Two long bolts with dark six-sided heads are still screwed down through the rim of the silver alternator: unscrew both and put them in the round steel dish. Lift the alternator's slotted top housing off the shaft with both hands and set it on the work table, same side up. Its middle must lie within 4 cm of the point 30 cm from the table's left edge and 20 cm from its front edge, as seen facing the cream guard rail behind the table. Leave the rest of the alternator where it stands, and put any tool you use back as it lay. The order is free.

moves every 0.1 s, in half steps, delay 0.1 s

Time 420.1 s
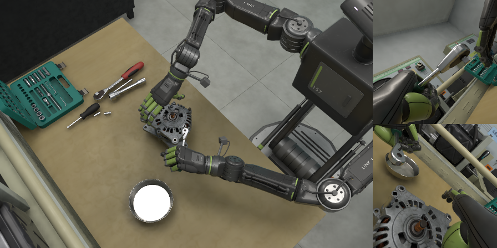C562 R481776409493599493429490430096t515464606i521630607m504630608r488630605l469625584e528729502 L478764361415553498552583479000t524433606i521455562m506460564r490461562l482466550e599746324

R503526500 L500500544485496490500
R504520498 L502508523e490500515
R504512498 L503512505498500499500
L503508500
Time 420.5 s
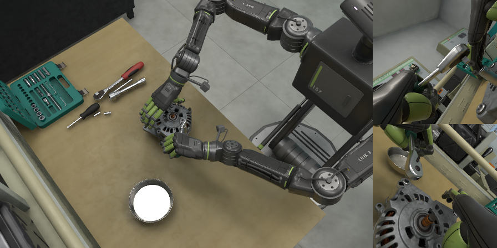C562 R481781409493599493429490430096t515463606i521630607m504630608r488630605l469625584e528731502 L477766367418556493556579474000t524433606i521455562m506460564r490461562l482466550e596743327

hold
hold
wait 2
R501498498t502503504i503498502m500499502r497499502l496501499 L503496500
Rt503507506i502498502r498499502
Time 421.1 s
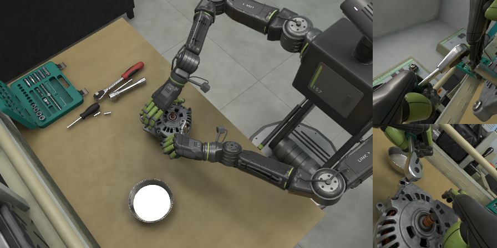C562 R481781409493599493429490430096t515463606i521630607m504630608r487631605l469625584e528731502 L477766367417556493556579474000t524433606i521455562m506460564r490461562l482466550e596744327

Rt502501502i502496503m499497502r498495503l496501499
Rt502500501i501495503m499496502r498495503l496501499
Ri503498502m497498502r497495503l496501499
R503498500t502503503i503498502m497498502r497495503
